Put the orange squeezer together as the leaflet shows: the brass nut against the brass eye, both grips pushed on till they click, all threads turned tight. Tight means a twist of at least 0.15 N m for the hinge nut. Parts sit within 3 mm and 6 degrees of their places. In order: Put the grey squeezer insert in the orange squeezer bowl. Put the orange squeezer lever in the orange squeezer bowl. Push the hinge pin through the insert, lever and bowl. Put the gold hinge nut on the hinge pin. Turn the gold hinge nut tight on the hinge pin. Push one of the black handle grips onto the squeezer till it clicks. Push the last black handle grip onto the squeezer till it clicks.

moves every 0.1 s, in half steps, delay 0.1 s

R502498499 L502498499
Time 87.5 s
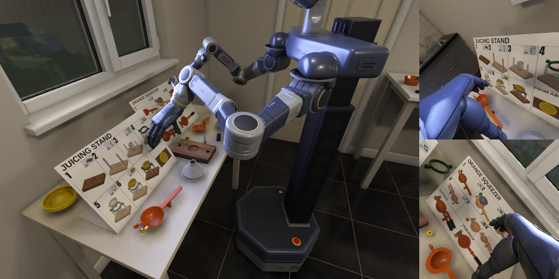C535 R470604531500600500400500503096t515488623i521606624m504606625r487607622l472604602e545602566 L454608410493599507580501559096t515512623i521394624m504394625r487393622l472396602e518572355

Lm500502500
Li498500500m500519499r500511501l500502501
Li496500500m500544485r500542494l502524507
Li495500500m501554462r502563467l506554496
Lm502540457r503549448l507560468
Li498500500m502516470l505537455
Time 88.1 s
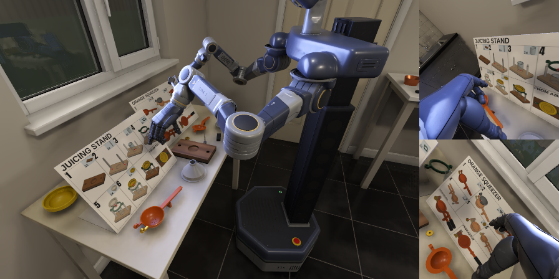C535 R470604531500600500400500503096t515488623i521606624m504606625r487607622l472604602e545602566 L454608410493599507580501559076t515512623i517395624m505448598r489451601l476439605e518572355

Lm501504488r501503481l501510466
Lm500501494l500500486
Lm500500496r500500495l500499494
Rm500498500 Lm500500497
Ri498500500m500481499r500489501l500498501
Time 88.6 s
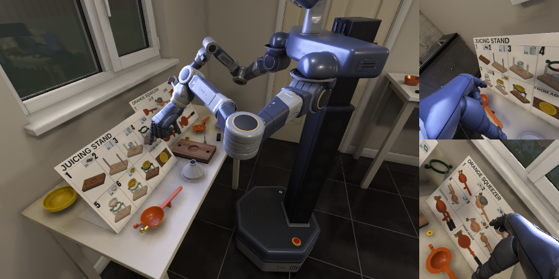C535 R470604531500600500400500503096t515488623i521606624m504606625r487607622l472604602e545602566 L454608410493599507580501559072t515512623i515394624m506456575r490460568l479461561e518572355

Ri496500500m500456485r500458494l502476507
Ri495500500m502446462r502437467l506446496
Rm502460457r503451448l507440468
Ri498500500m502484470l505463455
Rl501490466
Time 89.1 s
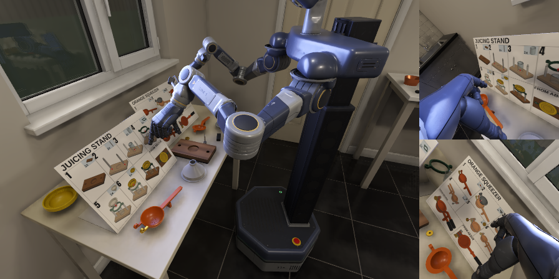C535 R470604531500600500400500503071t515488623i516604624m506545585r490540580l478541585e545602566 L454608410493599507580501559072t515512623i515394624m506456575r490460566l479461560e518572355

Rm500499494l500500486
Rm500500496r500500498l500502495
Rm500500497r500501496l500501497 B500496496
B498486486
Rr500500498 B496472474
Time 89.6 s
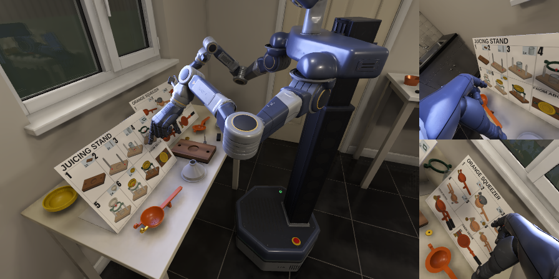C535 R471604533500600500400500504072t515488623i515606624m506544575r490540568l478539560e546602567 L454608412493599508581501559072t515512623i515394624m506456575r490460566l479461560e518572356

Rr500500499 B494460462
B492450452
B490444446
B490442444
B491444446
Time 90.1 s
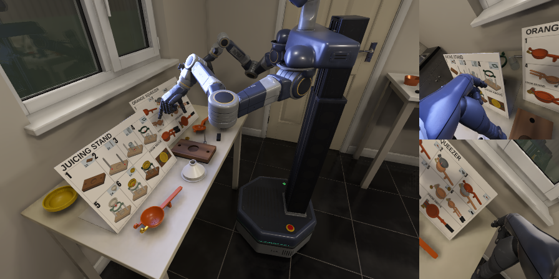C535 R492604580500600500402500521072t515488623i515606624m506544575r490540566l478539560e569602596 L455608463495600508590501544072t515512623i515394624m506456575r490460566l479461560e509572392

B491448450
B492456457
B495466467
B497479479
hold
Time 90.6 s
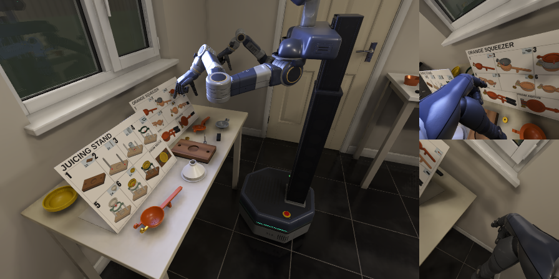C535 R520604620500600499407500537072t515488623i515606624m506544575r490540566l478539560e600602624 L464607511496600509596502529072t515512623i515394624m506457575r490460566l479461560e505572434

hold
hold
hold
hold
hold
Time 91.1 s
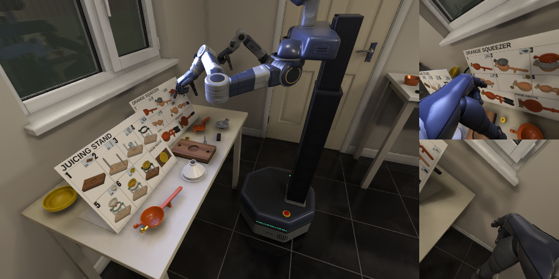C535 R520604619500600500407500537072t515488623i515606624m506544575r490540566l478539560e603602626 L464608510496599509596501528072t515512623i515394624m506457575r490460566l479461560e505572437

hold
hold
L501500497500502500500t500499500i500501500
L509504501498512501500t500497501i500503501
L517510504496524500500t500487503i500512503m500500498r500499498l500500498
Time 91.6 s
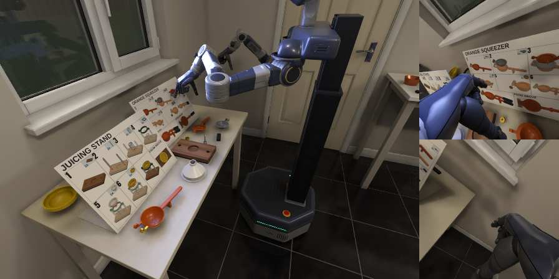C535 R520604620500600500407500537072t515488623i515606624m506544575r490540566l478539560e603602626 L464608511496600509596501528071t515512623i515395624m506457575r490460566l479461560e505572438

L524516505494538500500t500499501i500501501m500500499r500499500l501500500
L529520507494548500500e515510468
L531522507494554500500m500500501r500500501l500500501e518506464
L531522507492554501500
L531520507492554501500
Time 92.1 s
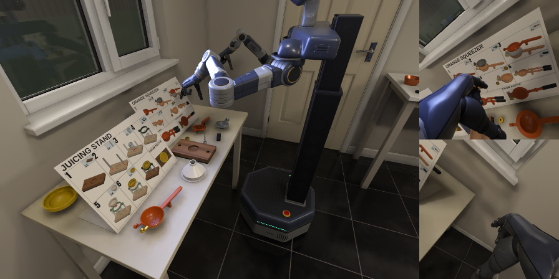C535 R520604620500600500407500537072t515488623i515606624m506544575r490540566l478539560e603602626 L471613513498600503599502485067t515509624i515397625m506457574r490459566l479461560e509574430

L530520509493554503500
L529518507493554505500
L526518506493554505500e517504473
L526516504493552505500e515502479
L526516504493552505500e514504481
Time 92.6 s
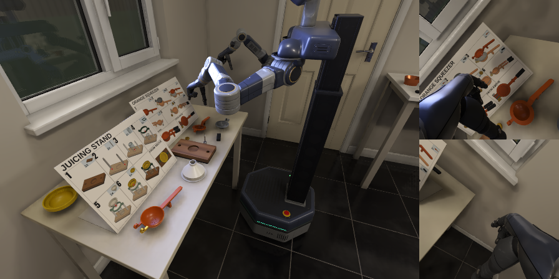C535 R520604620500600500407500537072t515488623i515606624m506544575r490540566l478539560e603602626 L479619515494600497578502437068t515510624i515397625m506456574r490460566l479461560e513577423

L524516505495554504500e514506481
L524516505496554506500e513506484
L526516504497554508500e511508489
L526516504497554508500e509508490
L526518504499554507500
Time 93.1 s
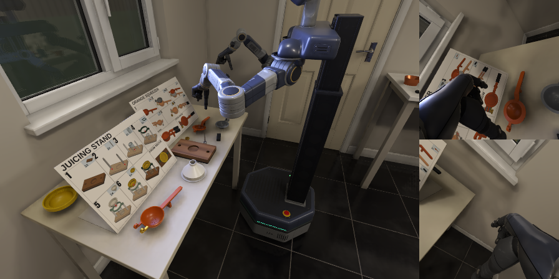C535 R520604620500600500407500537072t515488623i515606624m506544575r490540566l478539560e603602626 L485624517487599497537502407068t515510624i515397625m506456574r490460566l479461560e517578418

L526516504499554507500
L525516503499554509500
L523516503499554509500
L523516503501554508500
L526516504502554510500e499520509
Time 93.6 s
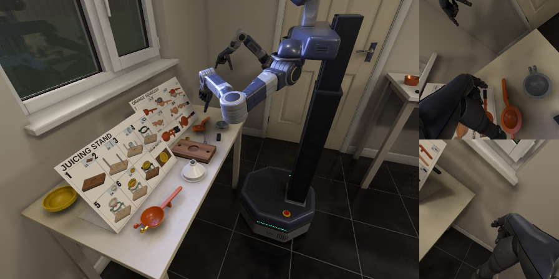C535 R520604620500600500407500537072t515488623i515606624m506544575r490540566l478539560e603602626 L490628518480598504491502400068t515510624i515397625m506456574r490460566l479461560e519583417

L525516503504554509500e498518512
L522516502503554507500
L523516503503554507500
L523518503506554508500
L523518503505554507500e488516524
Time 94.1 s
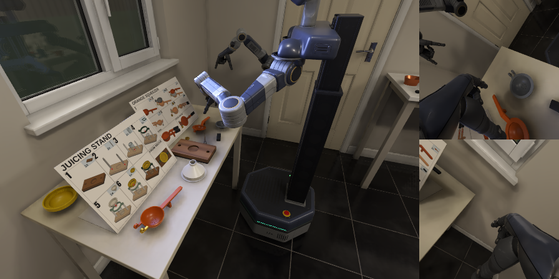C535 R520604620500600500407500537072t515488623i515606624m506544575r490540566l478539560e603602626 L497633520478596520439502421068t515510624i515397625m506456574r490460566l479461560e519589421

L525516503505554507500e485508526
L525518503507554506500e486510528
L525520503509554505500e485512532
L526520504508554503500e484510535
L526520506508554503500e483508537
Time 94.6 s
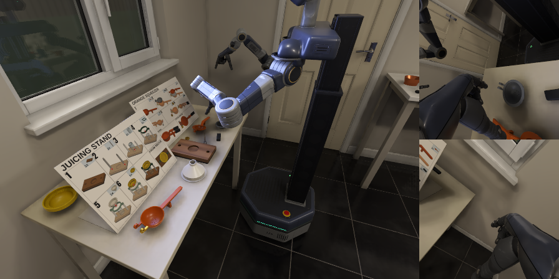C535 R520604620500600500407500537072t515488623i515606624m506544575r490540566l478539560e603602626 L504639522487593536407502462068t515510624i515397625m506456574r490460566l479461560e516593427

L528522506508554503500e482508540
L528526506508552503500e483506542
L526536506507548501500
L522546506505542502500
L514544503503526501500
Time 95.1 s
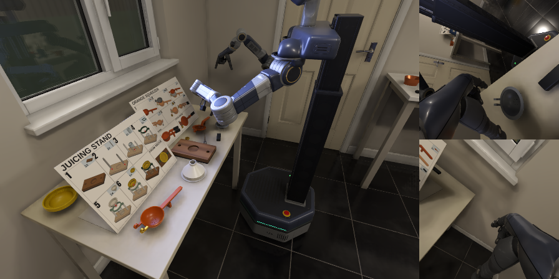C535 R520604620500600500407500537072t515488623i515606624m506544575r490540566l478539560e603602626 L512647524505589544401501511068t515510624i515397625m506456574r490460566l479461560e512596437

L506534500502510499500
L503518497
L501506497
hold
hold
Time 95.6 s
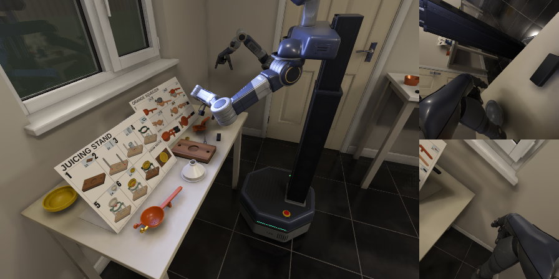C535 R520604620500600500407500537072t515488623i515606624m506544575r490540566l478539560e603602626 L513653525509589545402501519068t515510624i515397625m506456574r490460566l479461560e512599441

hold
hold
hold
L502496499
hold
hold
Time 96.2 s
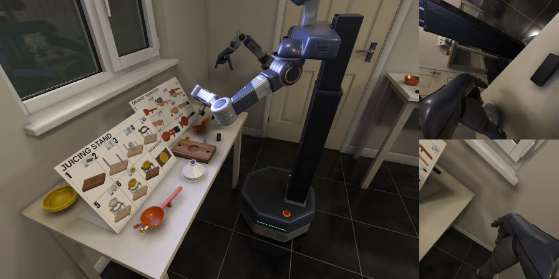C535 R520604620500600500407500537072t515488623i515606624m506544575r490540566l478539560e603602626 L513653525509589545402501519068t515510624i515397625m506456574r490460566l479461560e512599441

L501500497
hold
L504496505
L508492518e489490515
L512484538501502502500
L517476560499504503500
L519480572
